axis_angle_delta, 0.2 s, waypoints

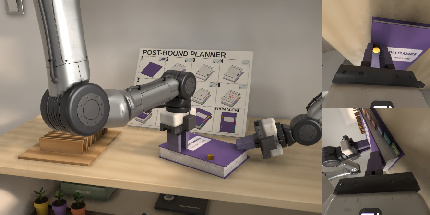R 146 -221 807, 44 84 -32, -15 -28 -95, 0. L 188 -51 810, 0 0 -100, 54 -84 0, 21. Base. Camera -636 216 1184, 92 -25 -29, -26 -96 -1

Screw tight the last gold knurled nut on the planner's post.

right position: -0.1 0.0 -0.2; rotation: -0.88 0.42 0.23 0.5
left position: 1.6 1.1 0.0; rotation: 0.00 0.00 1.00 1.5; gripper: 2.0
base: 0.0 0.0 0.0
